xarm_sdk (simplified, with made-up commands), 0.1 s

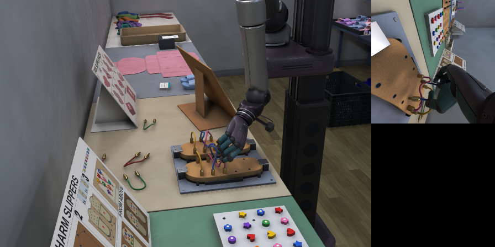R 336 359 83, 75 -8 -65, 7 100 -4, 12, tips 18 28 107, 18 66 108, 6 43 74, -10 40 66, -22 39 60. Base. Camera 547 1405 689, -10 -90 -42, -99 13 -4
arm.set_servo_cartesian([336.2, 359.2, 82.8, -176.5, 49.1, 178.8])
arm.set_gripper_position(106)
arm.move_thumb(17.5, 27.9, 106.8)
arm.move_index(17.6, 66.3, 107.6)
arm.move_middle(6.4, 43.4, 74.4)
arm.move_ring(-10.0, 40.3, 66.2)
arm.move_little(-21.6, 39.4, 59.7)
base.move(0.0, 0.0, 0.0)

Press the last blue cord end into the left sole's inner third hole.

arm.set_servo_cartesian([320.5, 339.7, 89.5, -178.8, 41.4, 186.2])
arm.move_thumb(17.6, 27.5, 106.3)
arm.move_index(17.6, 66.1, 107.5)
arm.move_middle(6.4, 43.4, 74.6)
arm.move_little(-21.4, 39.5, 59.8)
base.move(-0.2, 0.0, 0.0)
